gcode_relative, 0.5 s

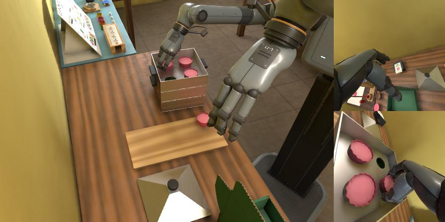R 292 -585 145, 19 -25 -95, 94 33 10, 49, tips 17 13 123, 26 79 125, 6 79 125, -13 42 57. L 602 -79 471, 0 0 -100, -100 0 0, 96, tips 17 13 122, 29 -106 123, 6 -107 125, -18 -107 121. Base. Camera 948 88 840, -48 -49 -72, -72 70 0

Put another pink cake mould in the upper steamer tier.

T1 G91 G1 X-0.3 Y0.3 Z-1.6 A0.0 B0.0 C0.0 S53.4
T1 M100 (thumb) -0.7 -16.7 1.8
T1 M100 (index) 1.0 10.1 0.9
T1 M100 (middle) 0.0 10.4 1.4
T1 M100 (ring) -0.1 1.0 -0.7
